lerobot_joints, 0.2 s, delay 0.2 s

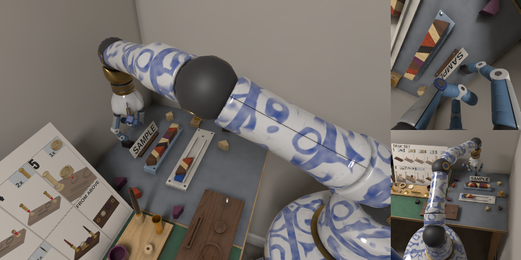R joints 8 63 -48 57 43 76 -40, 593 -291 87, -1 0 -100, 99 -14 -1, 49, tips 0 28 102, 30 17 146, -29 17 147. Torso joints 581. Base. Camera 348 259 606, 8 -73 -67, -100 -9 -2
{"j1.pos": 7.7, "j2.pos": 62.5, "j3.pos": -48.4, "j4.pos": 57.4, "j5.pos": 42.7, "j6.pos": 75.9, "j7.pos": -40.3, "grip.pos": 34, "thumb_x.pos": 0.0, "thumb_y.pos": 28.5, "thumb_z.pos": 102.2, "index_x.pos": 29.8, "index_y.pos": 17.0, "index_z.pos": 146.1, "middle_x.pos": -29.4, "middle_y.pos": 17.2, "middle_z.pos": 146.6, "t1.pos": 580.9, "forward.pos": 0.0, "left.pos": 0.0, "turn_left.pos": 0.0}

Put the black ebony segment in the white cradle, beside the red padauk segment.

{"j1.pos": 12.6, "j2.pos": 69.7, "j3.pos": -47.4, "j4.pos": 43.3, "j5.pos": 44.7, "j6.pos": 79.3, "j7.pos": -29.2, "grip.pos": 34, "thumb_x.pos": 0.0, "thumb_y.pos": 28.4, "thumb_z.pos": 102.3, "index_x.pos": 30.1, "index_y.pos": 17.4, "index_z.pos": 146.2, "middle_x.pos": -29.3, "middle_y.pos": 17.2, "middle_z.pos": 146.6, "t1.pos": 580.9, "forward.pos": 0.0, "left.pos": 0.1, "turn_left.pos": 0.0}
